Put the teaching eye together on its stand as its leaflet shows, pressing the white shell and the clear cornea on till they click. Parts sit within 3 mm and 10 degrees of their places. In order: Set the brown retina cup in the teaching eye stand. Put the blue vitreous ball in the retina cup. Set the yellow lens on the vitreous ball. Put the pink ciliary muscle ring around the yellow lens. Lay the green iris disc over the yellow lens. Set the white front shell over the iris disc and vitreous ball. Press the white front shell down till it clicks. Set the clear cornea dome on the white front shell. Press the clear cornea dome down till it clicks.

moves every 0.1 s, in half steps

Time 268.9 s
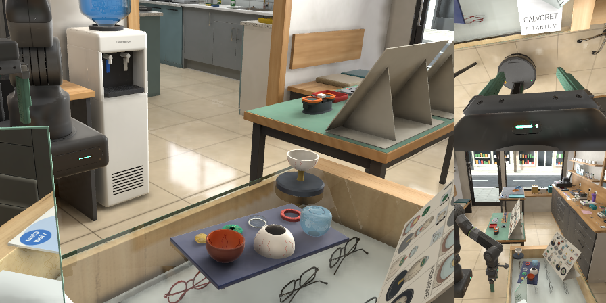C520 R408556422500600500426500433110e398447499

R500498503500500500472
R507502504
R519506503
R540514503
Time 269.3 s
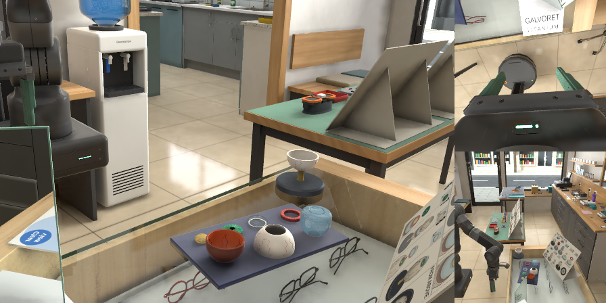C520 R411557422500600500426500433097e398447499

R564522503
R582530504
R592534504
R595536507
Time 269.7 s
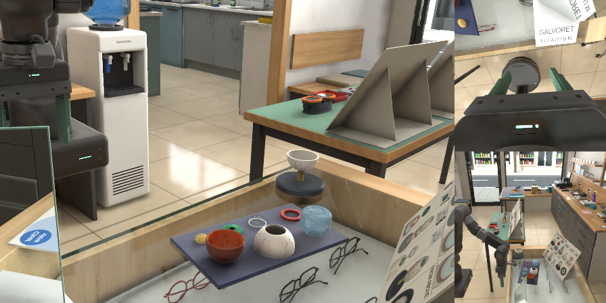C520 R427563423500600500426500433082e406450495

R597536505
R597536505
R597538505
R595538507
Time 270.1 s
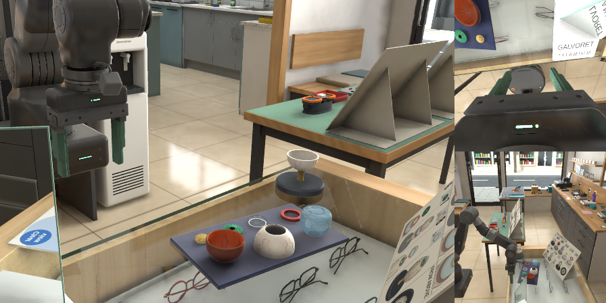C520 R451572424499600500426500433082e418455490

R594538506
R594538506
R594538506
R594538506
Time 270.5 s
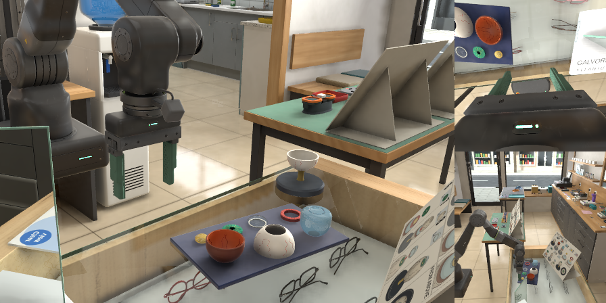C520 R471581425499600500426500433082e431463486

R592540504
R592542504
R592542504
R587544505
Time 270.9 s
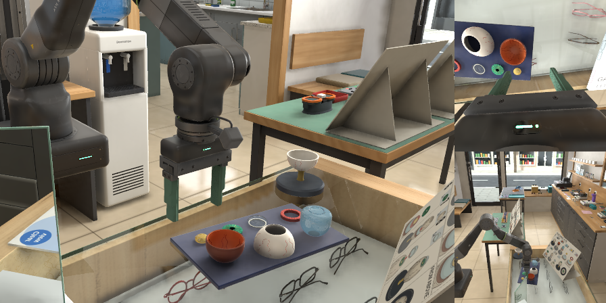C520 R489589425499600500426500433082e445473483

R578544505
R557536505
R533526502
R513516501
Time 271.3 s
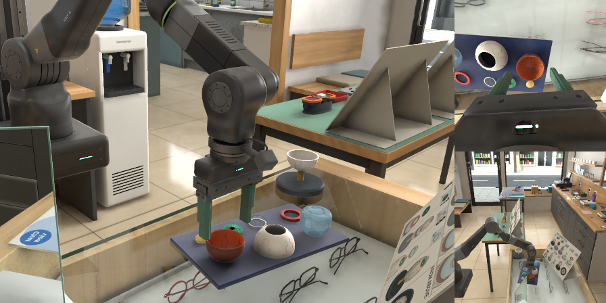C520 R503597426499600500426500433082e454482482

hold
hold
hold
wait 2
R497496500
